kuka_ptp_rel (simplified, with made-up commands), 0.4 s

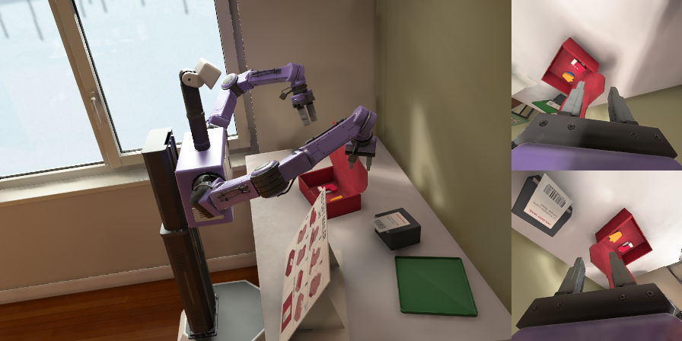R joints 125 36 70 67 -13 -109 -5, 590 -191 1065, 5 35 -93, -94 33 8, 45. L joints 148 59 56 104 -24 -97 26, 484 235 1064, 20 -29 -93, 68 72 -8, 44. Torso joints 630. Base. Camera 280 -1484 1825, -3 87 -49, 99 -4 -13

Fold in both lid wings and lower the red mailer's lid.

R: PTP_REL {A1 -7.75, A2 -12.36, A3 3.77, A4 -20.94, A5 8.48, A6 -11.94, A7 -18.86}
L: PTP_REL {A1 -10.03, A2 -4.60, A3 4.11, A4 -9.85, A5 4.81, A6 0.68, A7 -26.10}
